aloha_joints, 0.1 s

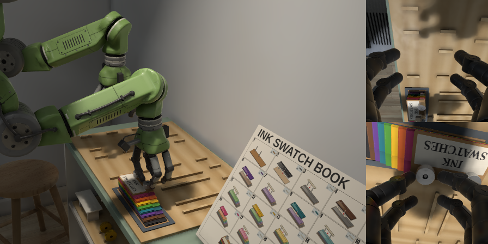R joints 0 -23 33 98 134 129 32, 403 -196 815, 8 2 -100, -20 98 0, 27, tips 19 -22 147, 18 21 146, -18 21 146, -18 -21 146. L joints -23 -30 67 76 117 151 -39, 396 64 903, 0 0 -100, 100 0 0, 69, tips 18 42 147, 18 -42 147, -18 -42 147, -18 42 147. Torso joints 735. Base. Camera -11 -1059 1368, 46 80 -38, 88 -48 5
[-0.402, -0.517, 1.175, 1.330, 2.050, 2.631, -0.687, 0.55, 0.018, 0.042, 0.147, 0.018, -0.042, 0.147, -0.018, -0.042, 0.147, -0.018, 0.042, 0.147, 0.007, -0.404, 0.580, 1.704, 2.345, 2.256, 0.551, 0.21, 0.019, -0.022, 0.147, 0.018, 0.021, 0.146, -0.018, 0.021, 0.146, -0.018, -0.021, 0.146, 0.735, 0.000, 0.000, 0.000]

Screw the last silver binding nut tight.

[-0.402, -0.516, 1.174, 1.329, 2.050, 2.631, -0.687, 0.55, 0.018, 0.043, 0.147, 0.018, -0.042, 0.147, -0.018, -0.043, 0.147, -0.018, 0.042, 0.147, 0.012, -0.434, 0.641, 1.657, 2.382, 2.260, 0.056, 0.21, 0.019, -0.022, 0.147, 0.018, 0.021, 0.146, -0.018, 0.021, 0.146, -0.018, -0.021, 0.146, 0.735, 0.000, 0.000, 0.000]
